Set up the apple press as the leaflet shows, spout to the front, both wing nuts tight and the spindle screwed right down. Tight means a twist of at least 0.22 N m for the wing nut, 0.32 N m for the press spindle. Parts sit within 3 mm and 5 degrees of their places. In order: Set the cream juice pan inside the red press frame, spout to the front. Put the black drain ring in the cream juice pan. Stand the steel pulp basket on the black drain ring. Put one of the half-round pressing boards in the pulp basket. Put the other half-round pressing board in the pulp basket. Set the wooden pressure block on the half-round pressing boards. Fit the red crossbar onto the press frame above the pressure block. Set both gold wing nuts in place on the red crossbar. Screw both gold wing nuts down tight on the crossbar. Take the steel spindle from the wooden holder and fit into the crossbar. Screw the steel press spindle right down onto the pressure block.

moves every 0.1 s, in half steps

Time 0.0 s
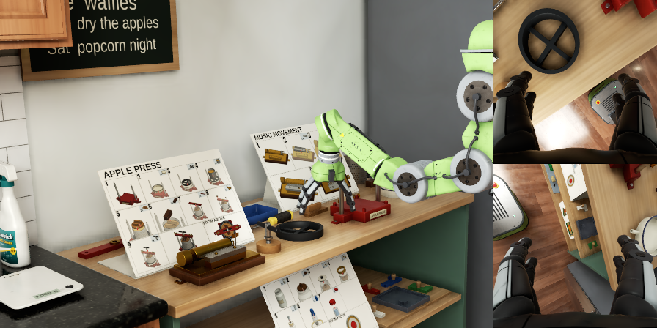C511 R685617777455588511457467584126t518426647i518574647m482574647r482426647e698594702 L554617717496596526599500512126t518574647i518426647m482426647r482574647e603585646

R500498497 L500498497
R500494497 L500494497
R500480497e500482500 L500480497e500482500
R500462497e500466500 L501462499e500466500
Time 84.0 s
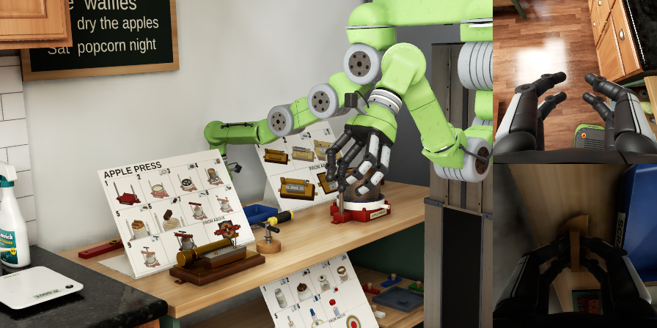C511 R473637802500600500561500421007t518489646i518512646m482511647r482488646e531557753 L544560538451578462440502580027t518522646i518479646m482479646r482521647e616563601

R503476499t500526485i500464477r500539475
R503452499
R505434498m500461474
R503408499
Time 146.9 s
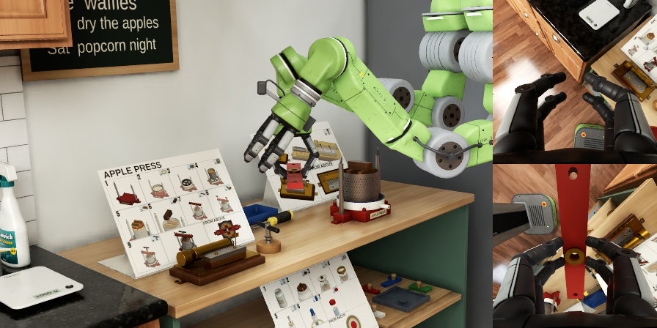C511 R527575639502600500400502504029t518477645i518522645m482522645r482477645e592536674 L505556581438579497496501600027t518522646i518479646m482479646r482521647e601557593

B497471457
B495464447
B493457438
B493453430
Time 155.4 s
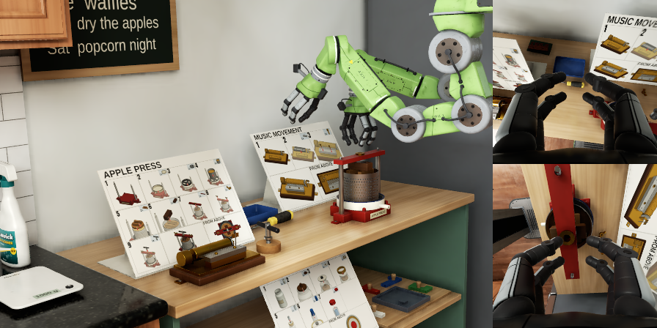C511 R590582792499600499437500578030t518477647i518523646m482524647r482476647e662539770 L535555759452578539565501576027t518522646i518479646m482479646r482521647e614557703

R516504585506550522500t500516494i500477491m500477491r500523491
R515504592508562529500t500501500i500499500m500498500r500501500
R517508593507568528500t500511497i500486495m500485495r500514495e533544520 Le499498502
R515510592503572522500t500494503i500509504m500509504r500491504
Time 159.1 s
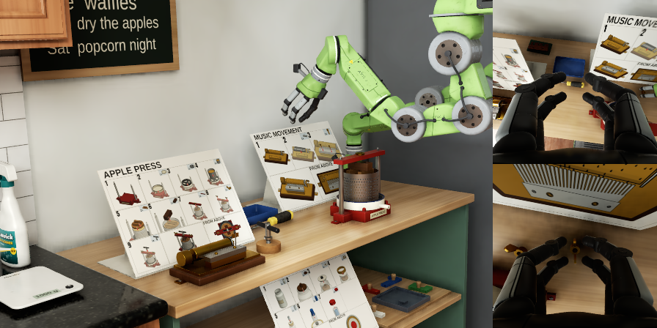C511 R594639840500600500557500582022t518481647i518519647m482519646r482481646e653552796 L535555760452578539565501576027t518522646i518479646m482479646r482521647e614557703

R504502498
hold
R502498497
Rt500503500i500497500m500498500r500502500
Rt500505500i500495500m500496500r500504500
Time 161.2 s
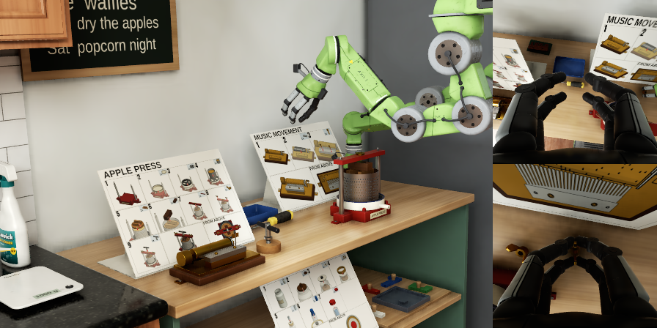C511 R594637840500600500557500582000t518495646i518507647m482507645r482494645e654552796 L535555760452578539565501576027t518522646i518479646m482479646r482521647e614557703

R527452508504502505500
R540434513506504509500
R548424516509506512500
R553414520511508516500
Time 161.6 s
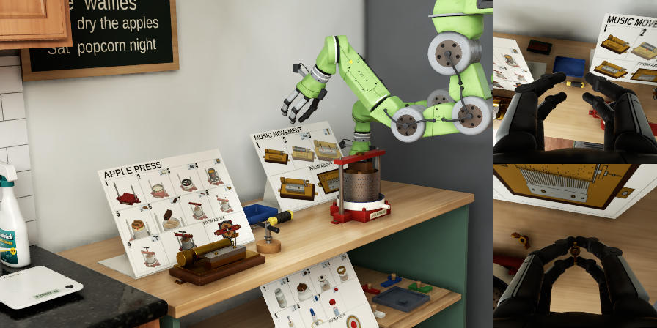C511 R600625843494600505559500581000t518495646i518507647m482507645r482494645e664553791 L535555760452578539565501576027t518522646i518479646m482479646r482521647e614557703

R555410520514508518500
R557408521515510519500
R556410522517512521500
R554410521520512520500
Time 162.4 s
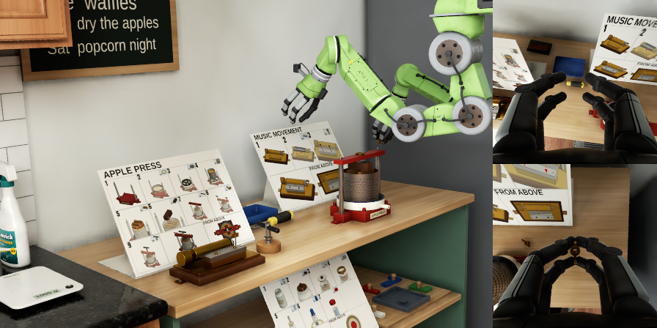C511 R621588853468589532570500571000t518495646i518507647m482507645r482494645e690555777 L536555760452578539565501576027t518522646i518479646m482479646r482521647e614557703

R554412521519510517500
R551416519516508515500
R547420518513508512500
R539434515511506508500
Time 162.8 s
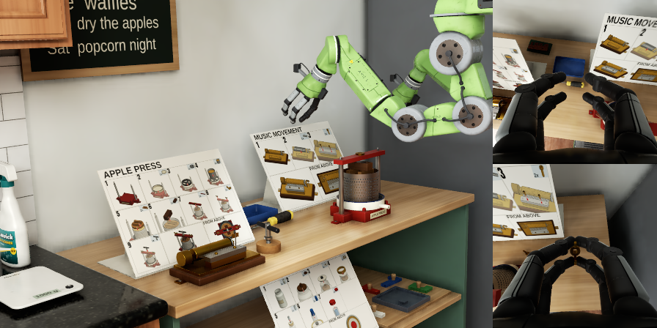C511 R631570857460580544575500567000t518495646i518507647m482507645r482494645e696555773 L536555760452578539565501576027t518522646i518479646m482479646r482521647e614557703

R530446513508504506500
R526458509505502504500
R520466507503502502500
R513480503
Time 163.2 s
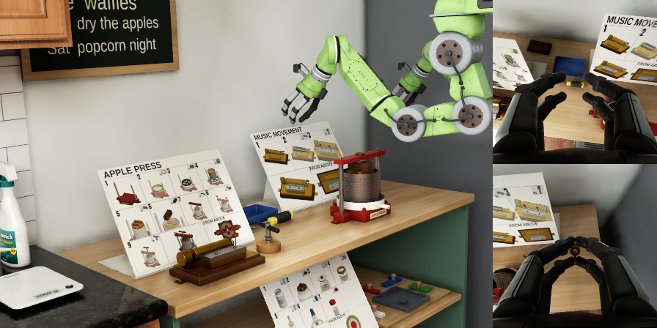C511 R637561860458577549576500565000t518495646i518507647m482507645r482494645e697555774 L536555760452578539565501576027t518522646i518479646m482479646r482521647e614557703

hold
hold
hold
L512510511494506501500t500501500m500501500r500498499
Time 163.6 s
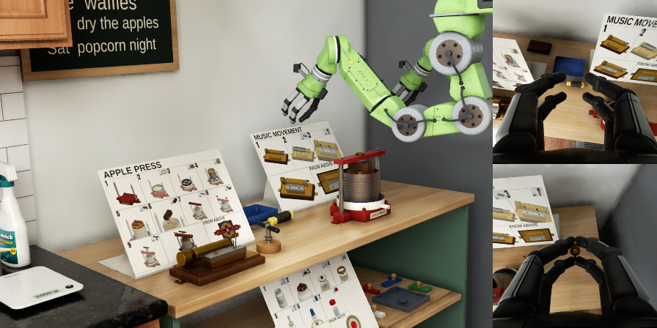C511 R637560860458577549576500565000t518495646i518507647m482507645r482494645e697554774 L536555760452578539565502576027t518522646i518479646m482479646r482521647e614557703

R503500500502500501500e500500500 L522524527488514503500t500494498i500510497m500510497r500489496e503514512
Re500504500 L534536541480526507500t500499501i500502500m500502500r500498500e507518518
L541542549476536509500t500496499i500507498m500507498r500493498e508516519
R501498498e498502503 L548550559469548511500t500488496i500517493m500517493r500483493e509516524
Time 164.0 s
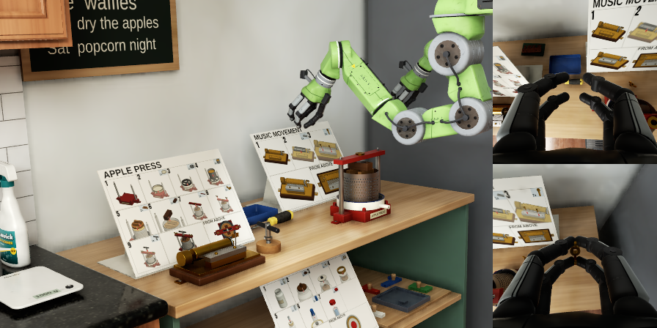C511 R637560860458576549576500565000t518495646i518507647m482507645r482494645e697555774 L541562767455581537576513564020t518519646i518484645m482484645r482516645e615560706

Re499498502 L550554563463558515500t500500501i500497501m500497501r500503501e508518529
L550552563464564521500t500503502i500493503
L548552559467568523500
L546548555472568524500
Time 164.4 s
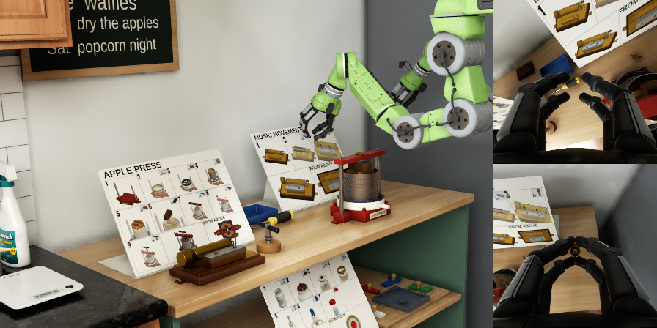C511 R637560860458576549576500565000t518495646i518507647m482507645r482494645e697555774 L551573781459585534591536520020t518518647i518483646m482483646r482517646e617564711

L544546551473570525500
L542544550475570523500
L542546550471570521500
L541544552469570517500
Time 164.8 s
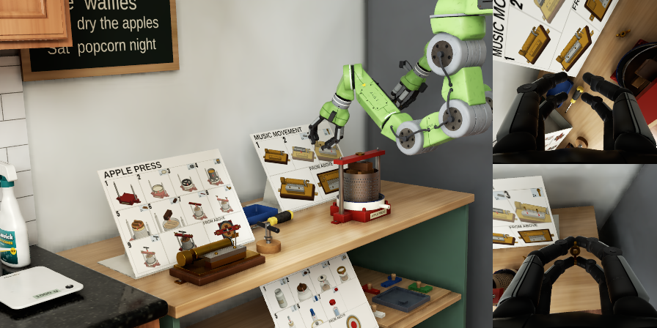C511 R637560860458576549576500565000t518495646i518507647m482507645r482494645e697555774 L559582790462585537584548474022t518519647i518481647m482481646r482519646e620568713

L540544550467570510500
L538542552465568503500
L537542551460568500500
L537542551459566494500
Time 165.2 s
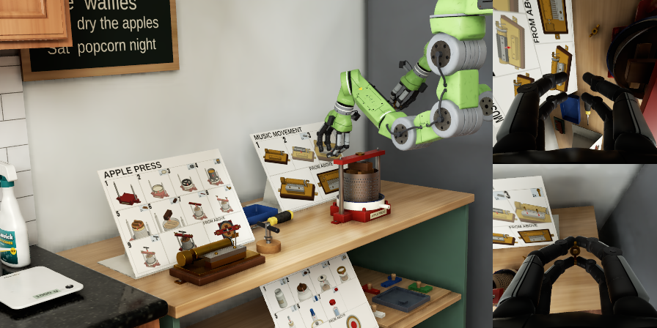C511 R637560860458576549576500565000t518495646i518507647m482507645r482494645e697555774 L568592803475593528552537423022t518519647i518481647m482481646r482519646e617565723

L537546551458566488500
L538554552461566485500
L540562553465566486500
L536568548475560486500
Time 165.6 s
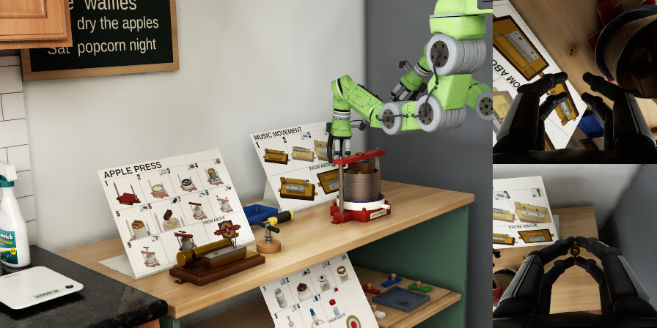C511 R637560860458576549576500565000t518495646i518507647m482507645r482494645e697555774 L576604813493599508511508401022t518519647i518481647m482481646r482519646e613556739

L532572540484550488500
L523568525490532493500
L515560514497516498500
L506550505
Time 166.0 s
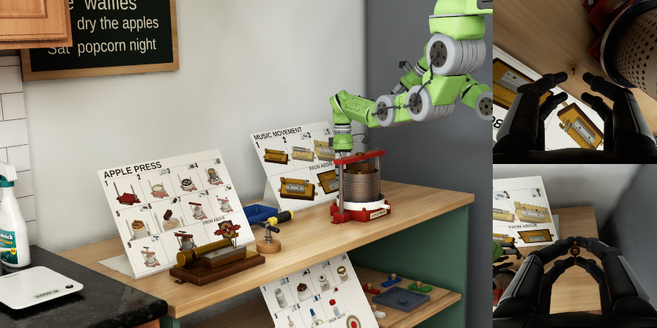C511 R637560860458576549576500565000t518495646i518507647m482507645r482494645e697555774 L581618820500600498485499401022t518519647i518481647m482481646r482519646e611553749

L501540498
L500522497
L500506497503500500500
hold
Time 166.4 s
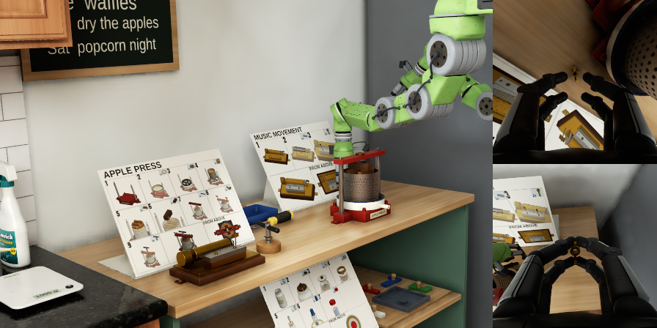C511 R637560860458576549576500565000t518495646i518507647m482507645r482494645e697555774 L582624820500600500485500401022t518519647i518481647m482481646r482519646e611554749

hold
hold
hold
L499498494
L498498493
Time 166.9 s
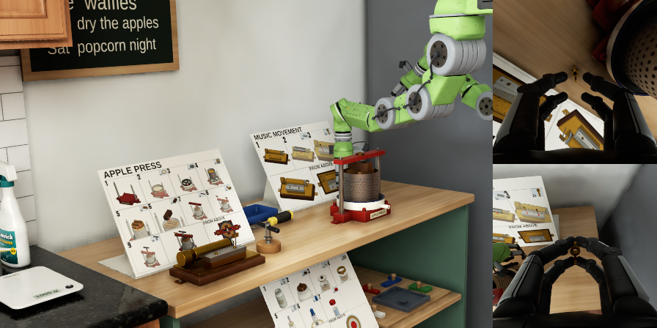C511 R637560860458576549576500565000t518495646i518507647m482507645r482494645e697555774 L581623820500600500485500401022t518519647i518481647m482481646r482519646e611555749

hold
hold
hold
L501516498500492500500
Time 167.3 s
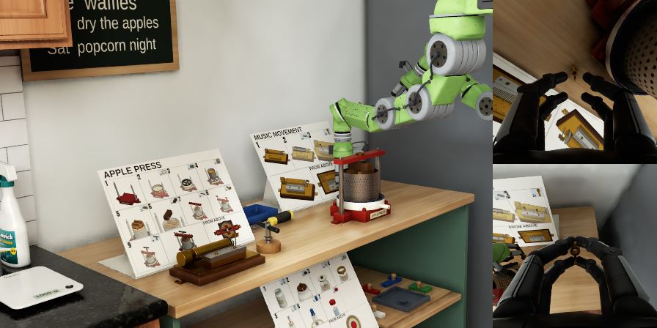C511 R637560860458576549576500565000t518495646i518507647m482507645r482494645e697555774 L581624820500600500485500401022t518519647i518481647m482481646r482519646e611555748

L501532498500486500500
L502540497499482502500
L501538498502484501500
L502534497502490501500
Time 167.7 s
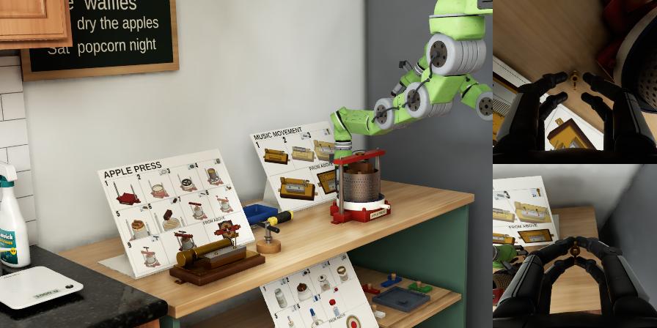C511 R637560860458576549576500565000t518495646i518507647m482507645r482494645e697555774 L581632820500600500497500400022t518519647i518481647m482481646r482519646e611555750

L500528497
L501524498
L501524496
L501518496
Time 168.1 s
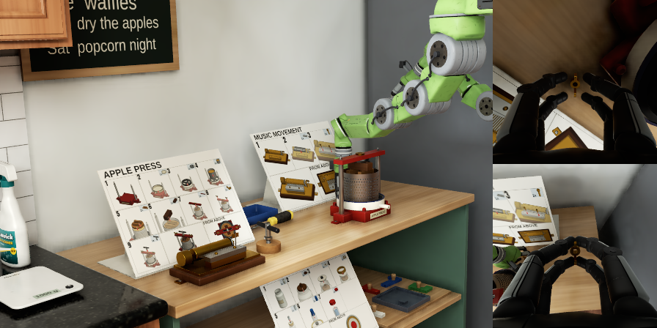C511 R637560860458576549576500565000t518495646i518507647m482507645r482494645e697555774 L581638820500600500497499400022t518519647i518481647m482481646r482519646e611555751

L500514497
L500506497
L501502496
hold
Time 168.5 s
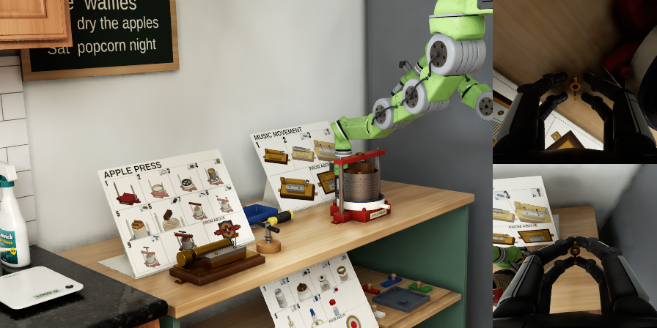C511 R637560860458576549576500565000t518495646i518507647m482507645r482494645e697555774 L581639820500600500497500400022t518519647i518481647m482481646r482519646e610555751

hold
Lt500495500i500505500m500504500r500496500
hold
Lt500495500i500506500m500505500r500495500
Lt500495500i500506500m500505500r500495500
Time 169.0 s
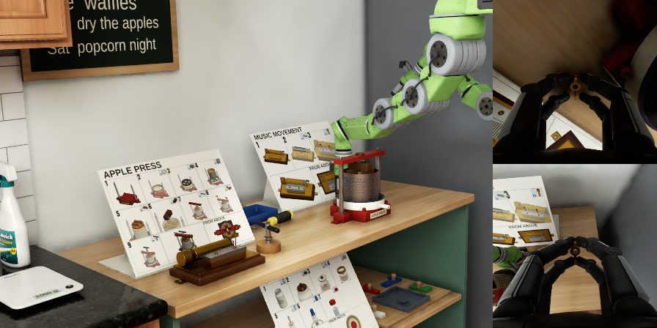C511 R637560860458576549576500565000t518495646i518507647m482507645r482494645e697555774 L581639820500600500497500400012t518514647i518486647m482485646r482515646e610555751

Lt500495500i500506500m500505500r500495500
Lt500495500i500506500m500505500r500495500
Lt500495500i500506500m500505500r500495500
Lt500495500i500506500m500505500r500495500
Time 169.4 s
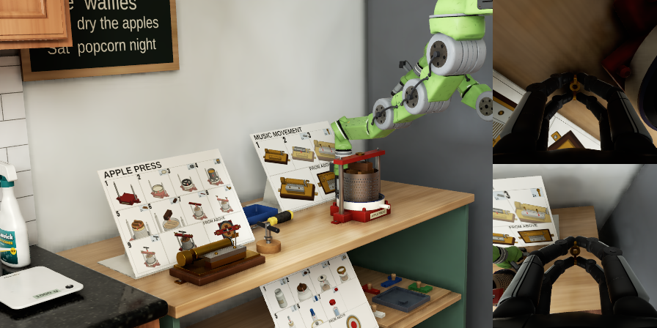C511 R637560860458576549576500565000t518495646i518507647m482507645r482494645e697555774 L581639820500600500497500400001t518509647i518491648m482490647r482509647e610555751

L501492496t500500499i500501499m500505500r500495500
L501486496t500497499i500504498m500502499r500498499
L500470497t500484492i500523487m500520489r500480489
L498448496t500472483i500539474m500536475r500464475
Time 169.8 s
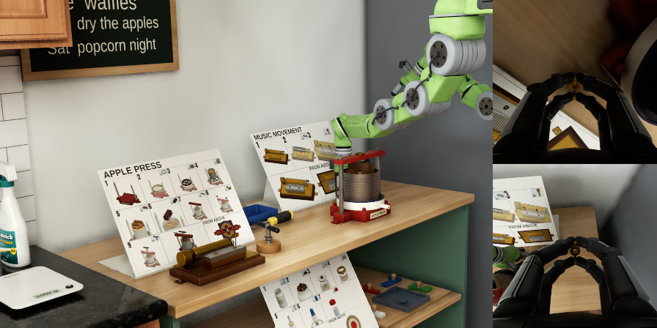C511 R637560860458576549576500565000t518495646i518507647m482507645r482494645e697555774 L581635820500600500497500400000t518507647i518493647m482492646r482507646e611556750

L496430492500488500500t500465475i500547460m500545463r500455462e503500487
L492420484500468500500m500543464r500457464e497502488
L489420479498450499500t500467476i500546461
L486428479498440499500
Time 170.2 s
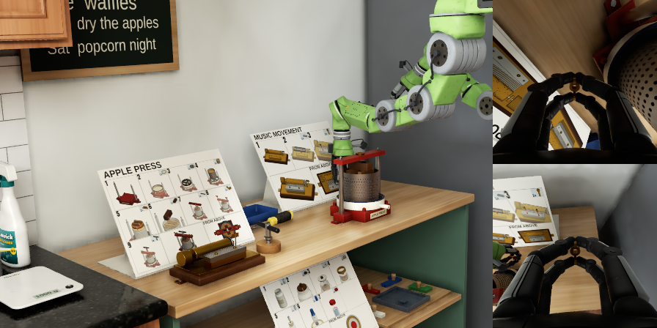C511 R637560860458576549576500565000t518495646i518507647m482507645r482494645e697555774 L579620818500600500522500402000t518506646i518493646m482493645r482506645e611556747

L486440479498436499500
L486446479500434500500
L484450478500434500500
L484454478498434499500
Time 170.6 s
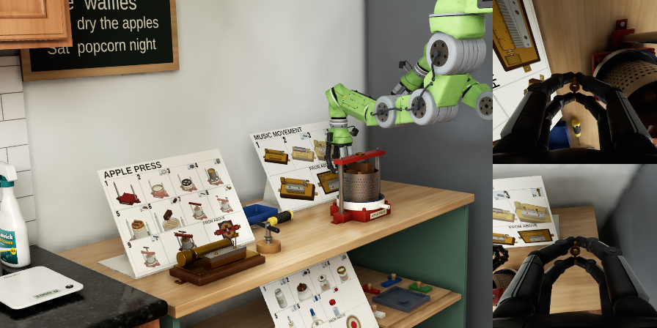C511 R637560860458576549576500565000t518495646i518507647m482507645r482494645e697555774 L576609814499600500563501422000t518506646i518493646m482493645r482506645e610553744

L486456479498434499500
L487456478498434499500
L487458478500434500500
L486458479500436500500
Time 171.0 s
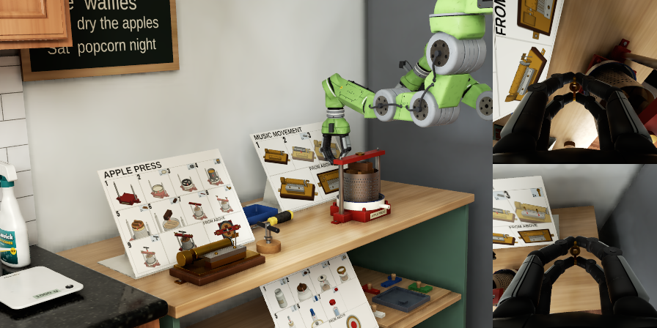C511 R637560860458576549576500565000t518495646i518507647m482507645r482494645e697555774 L573601810500600500591500459000t518506646i518493646m482493645r482506645e609548742

L486460479500436500500
L484458478498434499500
L484458475498434499500
L484456475500436500500
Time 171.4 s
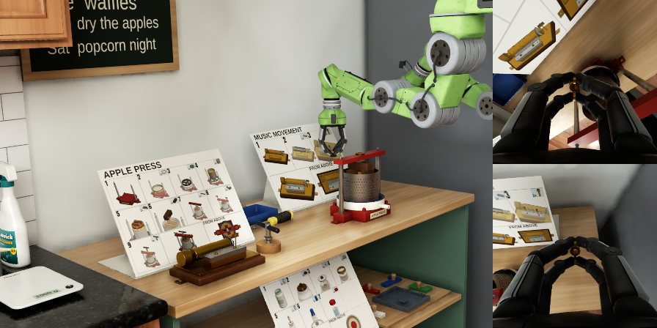C511 R637560860458576549576500565000t518495646i518507647m482507645r482494645e697555774 L570592806500600500600500504000t518506646i518493646m482493645r482506645e608541740

L484454475500436500500e490474493
Re499502502 L482452474500434500500e489476494
Re498504503 L481448473500436500500e488474493
L479448471498442499500
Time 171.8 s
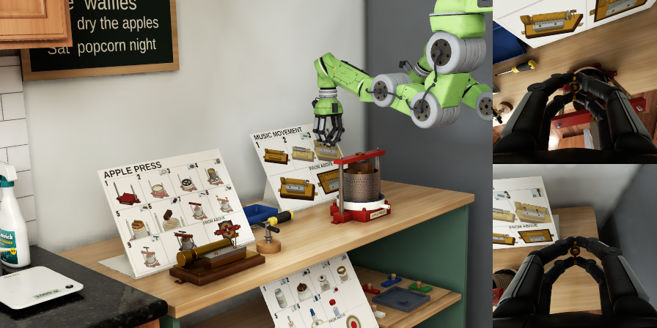C511 R637560860458576549576500565000t518495646i518507647m482507645r482494645e697555774 L566583801500600500588500548000t518506646i518493646m482493645r482506645e607536737

L481450473498452499500e486474495
L484456478500464500500e490482497
L489470482500476500500
hold
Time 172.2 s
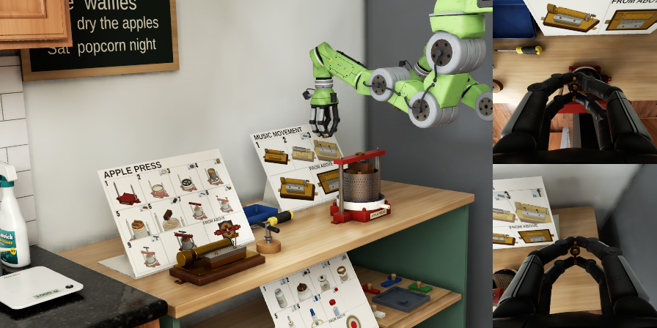C511 R637560860458576549576500565000t518495646i518507647m482507645r482494645e697555774 L563575797500600500574499567000t518506646i518493646m482493645r482506645e605532735

hold
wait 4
Ri500453461m500457464r500541467 L501498498
hold
hold
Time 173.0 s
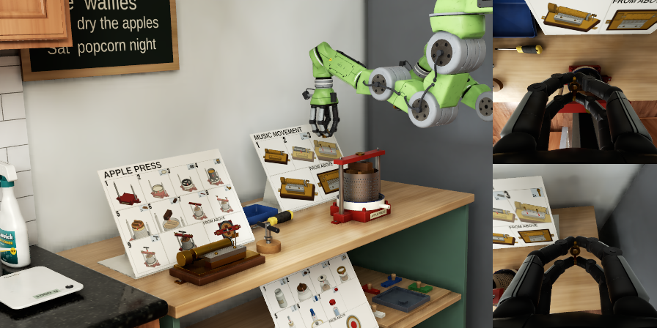C511 R637560860458576549576500565000t518495646i518507647m482507645r482494645e697555774 L563575797501600500575500567000t518506646i518493646m482493645r482506645e605531735

L502500497
hold
B499501500
B492505500
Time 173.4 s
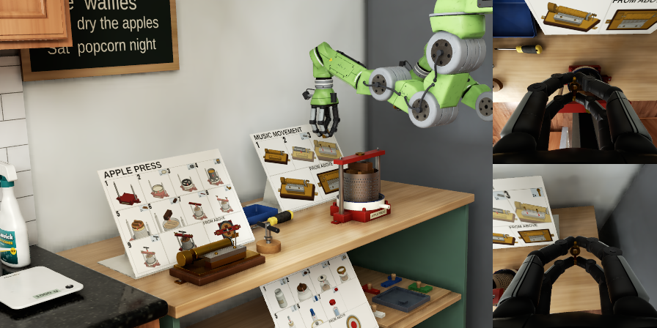C511 R637560860458576549576500565000t518495646i518507647m482507645r482494645e697555774 L563575797501600500575500567000t518506646i518493646m482493645r482506645e605532735

B479511499
B465519498
B456525498
B452527498
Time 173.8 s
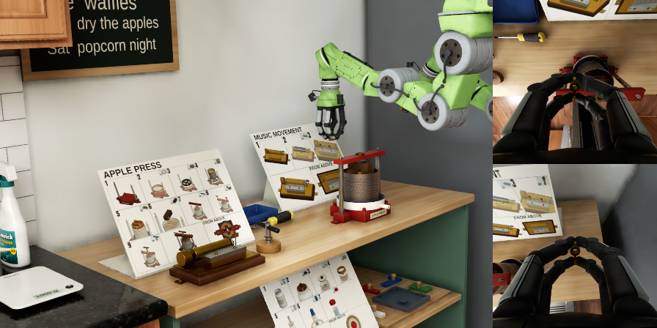C511 R642560845458576549576500565000t518495646i518507647m482507645r482494645e701555760 L568575782500600500575500566000t518506646i518493646m482493645r482506645e609532721

B454525499
B462521499
B475514499
hold
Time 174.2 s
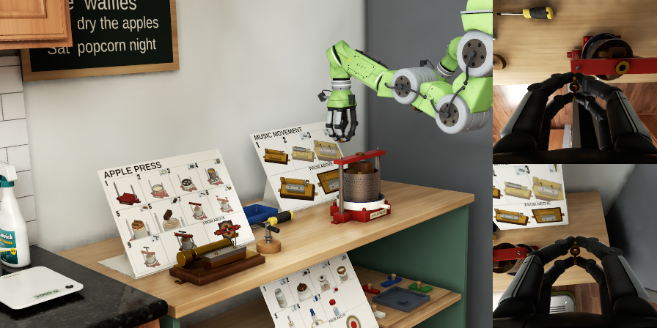C511 R647559826458576550577499564000t518495646i518507647m482507645r482494645e705555744 L573574764500600501575499566000t518506646i518493646m482493645r482506645e613532705

L496506519497500500500
hold
hold
hold
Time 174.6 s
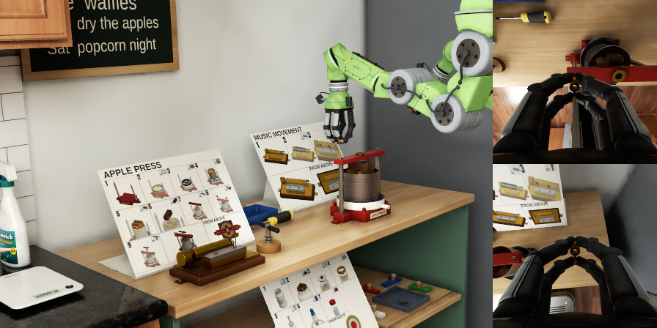C511 R646561832459577549577500564000t518495646i518507647m482507645r482494645e705555744 L572576769500600499575500566000t518506646i518493646m482493645r482506645e613531705

hold
hold
hold
Lt500468477i500547460r500458465
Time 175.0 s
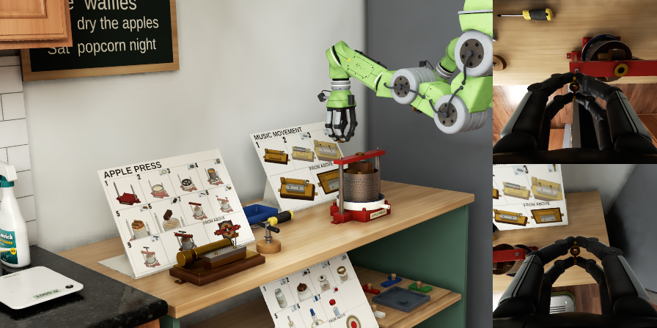C511 R647559829458576550577500564000t518495646i518507647m482507645r482494645e706555743 L572575766500600500575500566000t518506646i518493646m482493645r482506645e614531705

hold
hold
R493502490498492499500 L503508500
R478510476495482494500e488506516 L504524498e499504502
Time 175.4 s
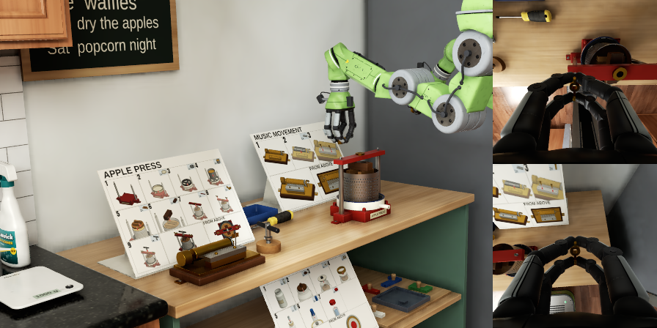C511 R645561829458577547574500567000t518495646i518507647m482507645r482494645e706555743 L572577768500600499575500566000t518506646i518493646m482493645r482506645e613532705

R464518468490468490500 L503534500
R452524467486454485500e486494519 L498534503e496528509
R450526470484446481500 L498526506500500500500e494528511
R452526474485444476500
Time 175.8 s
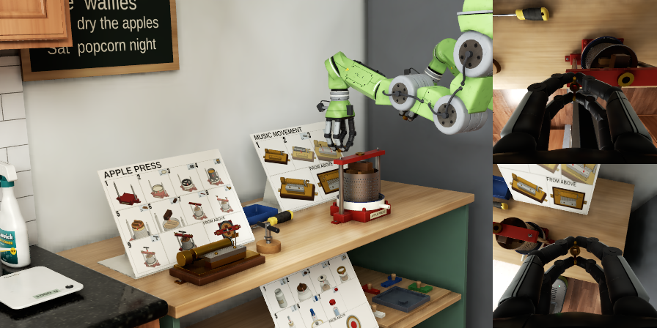C511 R636566822456586526549500587000t518495646i518507647m482506645r482494645e701553749 L572583769500600499575500566000t518506646i518493646m482493645r482506645e613536706

R456520475488442476500
R459524472491442476500
R460518470495442476500
R460518470496442475500
